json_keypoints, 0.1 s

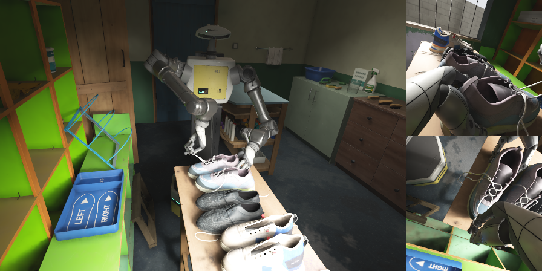R 658 -148 342, 1 -79 -62, 9 62 -78, 0, tips 23 69 119, 27 75 138, 7 48 80, -11 43 71. L 648 80 237, 7 -78 -63, -100 -7 -3, 66, tips 11 -6 134, 27 -87 136, 8 -88 135, -11 -91 131. Base. Camera 1611 -123 869, -90 6 -43, 4 100 5
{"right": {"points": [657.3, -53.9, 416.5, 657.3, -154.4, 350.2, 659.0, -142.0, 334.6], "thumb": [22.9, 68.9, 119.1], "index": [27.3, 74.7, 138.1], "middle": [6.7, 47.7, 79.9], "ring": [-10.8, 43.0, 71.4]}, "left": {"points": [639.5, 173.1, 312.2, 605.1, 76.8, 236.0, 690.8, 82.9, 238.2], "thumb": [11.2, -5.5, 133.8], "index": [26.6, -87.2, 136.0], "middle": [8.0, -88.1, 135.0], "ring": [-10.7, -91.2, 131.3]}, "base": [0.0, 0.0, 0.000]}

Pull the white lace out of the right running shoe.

{"right": {"points": [660.1, -76.3, 432.4, 660.3, -174.3, 362.5, 661.9, -161.4, 347.3], "thumb": [23.4, 71.4, 118.1], "index": [24.7, 60.8, 135.5], "middle": [6.8, 47.0, 79.6], "ring": [-10.9, 43.0, 71.5]}, "left": {"points": [639.3, 173.8, 303.5, 611.4, 78.3, 227.6, 682.3, 83.2, 228.6], "thumb": [16.2, -57.5, 121.8], "index": [22.9, -57.0, 129.0], "middle": [6.3, -69.5, 131.3], "ring": [-11.0, -84.5, 131.1]}}
